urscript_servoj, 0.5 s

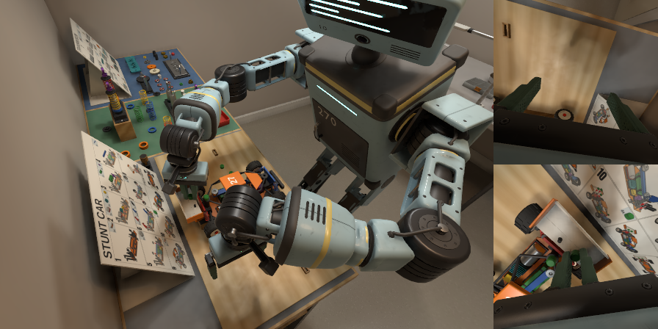R joints 112 0 -84 47 -96 92 -13, 622 -19 130, 1 0 -100, 87 -50 0, 15. L joints 117 34 -89 77 92 -93 -47, 593 228 158, 0 0 -100, 100 0 0, 110. Torso joints 424. Base. Camera 708 437 742, -35 -59 -73, -88 47 4
servoj([1.9596, 0.0020, -1.4665, 0.8252, -1.6742, 1.6119, -0.2276]) # right
rq_move(221) # right
servoj([2.0460, 0.6003, -1.5568, 1.3454, 1.5989, -1.6157, -0.8225]) # left
rq_move(0) # left
set_torso([0.424])
set_base([0.000, 0.000, 0.0000])

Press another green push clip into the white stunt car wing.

servoj([1.9578, -0.0031, -1.4691, 0.8152, -1.6725, 1.6123, -0.2320]) # right
rq_move(255) # right
servoj([2.0486, 0.5982, -1.5558, 1.3403, 1.5996, -1.6177, -0.8255]) # left
set_torso([0.423])
set_base([0.000, 0.000, 0.0002])
